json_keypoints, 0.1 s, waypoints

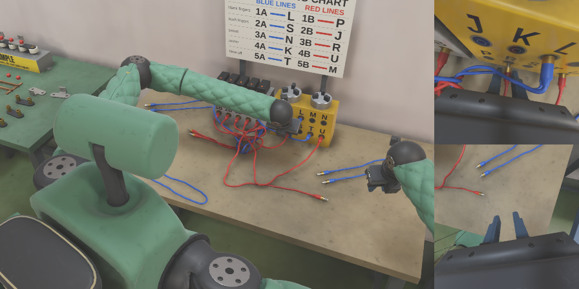R 678 -328 179, 32 28 -91, 64 -76 0, 27. L 878 84 53, 55 14 -82, 25 -97 0, 20. Base. Camera -256 -527 1076, 58 49 -65, 62 -78 -3
{"right": {"points": [639.5, -361.0, 287.3, 663.2, -309.9, 178.7, 693.6, -346.0, 178.6]}, "left": {"points": [812.6, 66.6, 152.3, 883.4, 64.1, 53.4, 873.5, 103.3, 53.6]}, "base": [0.0, 0.0, 0.000]}

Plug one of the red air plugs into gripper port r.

{"right": {"points": [639.1, -360.9, 287.2, 662.8, -309.9, 178.6, 693.2, -346.0, 178.5]}, "left": {"points": [807.1, 65.5, 148.3, 880.9, 65.3, 51.9, 871.8, 101.6, 52.1]}, "base": [0.0, 0.0, 0.001]}
